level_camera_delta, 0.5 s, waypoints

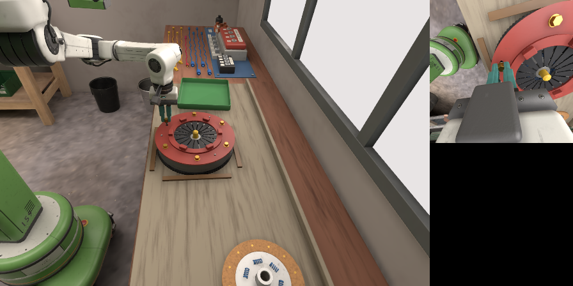R -154 566 746, 0 100 0, 100 0 7, 13. Base. Camera 696, 4 68 73, 100 -6 0

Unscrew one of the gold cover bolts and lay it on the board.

R503477557500528500495 B500500500
